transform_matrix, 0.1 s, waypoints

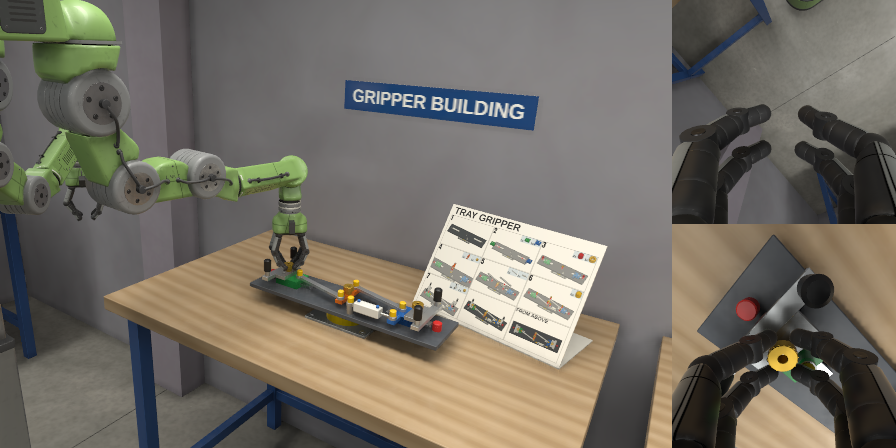R 617 -225 956, 0 0 -100, 72 -69 0, 10, tips 18 -13 147, 18 13 147, -18 14 147, -18 -13 147. L 426 402 1011, 0 0 -100, -83 55 0, 23, tips 19 19 146, 18 -19 146, -18 -19 146, -18 18 146. Base. Camera -465 -1075 1534, 80 52 -32, 56 -83 4
right matrix: 0.691 0.723 0.001 0.617 0.723 -0.691 0.000 -0.225 0.001 0.001 -1.000 0.956; gripper: 0.010; thumb: 0.018 -0.013 0.147; index: 0.018 0.013 0.147; middle: -0.018 0.014 0.147; ring: -0.018 -0.013 0.147
left matrix: -0.552 -0.834 0.000 0.426 -0.834 0.552 0.000 0.402 0.000 0.000 -1.000 1.011; gripper: 0.023; thumb: 0.019 0.019 0.146; index: 0.018 -0.019 0.146; middle: -0.018 -0.019 0.146; ring: -0.018 0.018 0.146
base: 0.000 0.000 0.000

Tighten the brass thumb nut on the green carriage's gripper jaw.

right matrix: 0.691 0.723 0.002 0.617 0.723 -0.691 0.000 -0.225 0.001 0.001 -1.000 0.956; gripper: 0.001; thumb: 0.018 -0.007 0.147; index: 0.018 0.006 0.147; middle: -0.018 0.007 0.147; ring: -0.018 -0.006 0.147
left matrix: -0.552 -0.834 0.000 0.426 -0.834 0.552 0.000 0.402 0.000 0.000 -1.000 1.010; gripper: 0.022; index: 0.018 -0.020 0.146
